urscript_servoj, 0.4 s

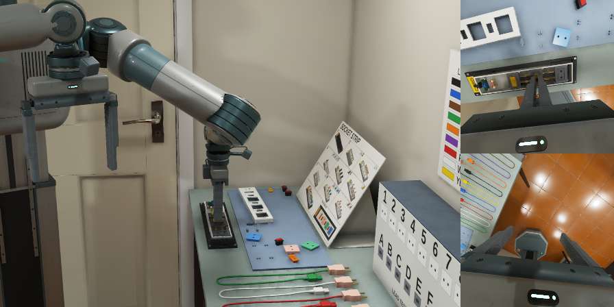R joints 100 16 -87 86 -81 97 -108, 626 -15 434, 0 0 -100, 0 -100 0, 128. L joints 71 22 136 127 -51 -73 84, 137 543 51, 0 0 -100, 92 -39 0, 7. Torso joints 821. Base. Camera 1716 -318 803, -83 47 -30, 49 87 1
servoj([1.7442, 0.2707, -1.5115, 1.5067, -1.4114, 1.6854, -1.8911]) # right
rq_move(0) # right
servoj([1.2391, 0.3909, 2.3699, 2.2187, -0.8976, -1.2771, 1.4704]) # left
rq_move(242) # left
set_torso([0.821])
set_base([0.000, 0.000, 0.0000])

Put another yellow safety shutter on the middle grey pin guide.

servoj([1.2280, 0.3892, 2.3851, 2.2014, -0.8862, -1.2673, 1.4762]) # left
rq_move(255) # left
set_base([0.000, 0.000, -0.0002])
